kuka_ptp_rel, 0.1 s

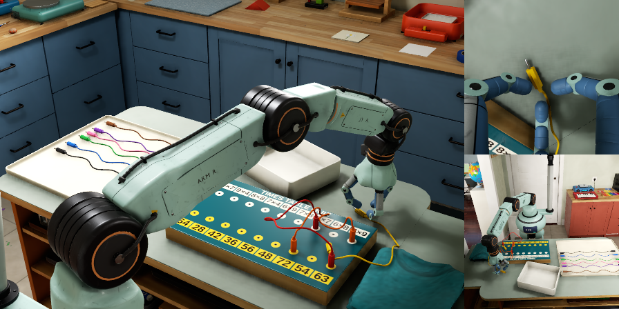R joints 17 62 44 10 66 58, 641 -168 821, 2 12 -99, 21 -97 -11, 27, tips 0 -22 132, 19 11 132, -18 10 133. Torso joints 248. Base. Camera -538 -620 1669, 71 51 -49, 57 -82 -2

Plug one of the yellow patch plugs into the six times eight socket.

PTP_REL {A1 1.29, A2 1.26, A3 -1.67, A4 5.52, A5 1.98, A6 2.68}
GRIP(24.4)
